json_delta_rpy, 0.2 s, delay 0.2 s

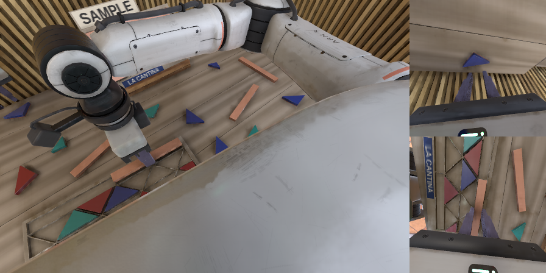R 346 5 899, 0 0 -100, 100 4 0, 22. L 771 328 891, 54 27 -80, -43 90 1, 30. Base. Camera 128 -35 1270, 44 -27 -86, -52 -86 0

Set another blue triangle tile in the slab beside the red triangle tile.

{"right": {"grip": 0.00}, "left": {"position": {"x": -0.6, "y": -0.1, "z": -11.6}}}
